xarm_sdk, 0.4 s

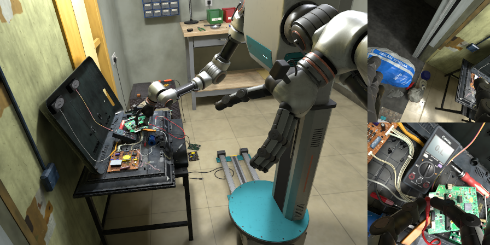R 667 -280 144, 55 -8 -83, 47 -79 40, 4, tips 0 -12 145, 23 96 135, 0 9 147, -23 91 138. L 373 561 588, 75 -2 -66, 26 -91 33, 126, tips 0 76 145, 23 -74 147, 0 -74 147, -23 -74 147. Base. Camera 509 953 855, -6 -86 -51, -99 12 -7
right.set_servo_cartesian([667.0, -279.9, 143.7, 154.4, -23.4, 41.8])
right.set_gripper_position(27)
right.move_thumb(0.0, -12.4, 144.8)
right.move_index(23.0, 95.7, 135.2)
right.move_middle(0.0, 9.3, 146.7)
right.move_ring(-23.0, 90.7, 138.3)
left.set_servo_cartesian([372.7, 560.6, 587.5, 153.3, -42.6, 34.8])
left.set_gripper_position(850)
left.move_thumb(0.0, 75.7, 144.9)
left.move_index(23.0, -74.1, 146.5)
left.move_middle(0.0, -74.1, 146.5)
left.move_ring(-23.0, -74.1, 146.5)
base.move(0.0, 0.0, 0.0)

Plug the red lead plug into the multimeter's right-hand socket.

right.set_servo_cartesian([682.4, -280.2, 120.3, 147.6, -26.3, 49.4])
right.set_gripper_position(0)
right.move_thumb(0.0, -7.2, 142.8)
right.move_index(23.0, 95.6, 135.5)
right.move_middle(0.0, 0.8, 143.3)
right.move_ring(-23.0, 90.5, 138.5)
left.set_servo_cartesian([372.7, 560.5, 587.7, 153.3, -42.6, 34.8])
base.move(0.0, 0.2, 0.0)
